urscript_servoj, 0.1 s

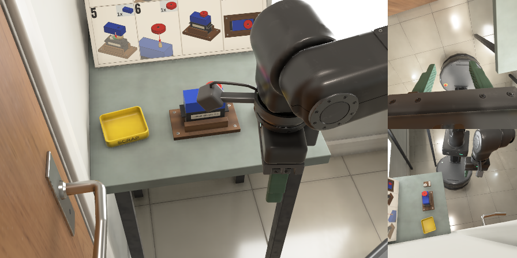R joints -21 32 67 0 81 14, 581 128 209, -1 0 -100, 11 -99 0, 60. Torso joints 371. Camera 633 517 739, 9 -65 -75, -99 -12 -2
servoj([-0.3595, 0.5599, 1.1769, 0.0062, 1.4083, 0.2459])
rq_move(116)
set_torso([0.371])

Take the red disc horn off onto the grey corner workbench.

servoj([-0.2711, 0.5815, 1.1647, -0.0026, 1.3973, 0.1240])
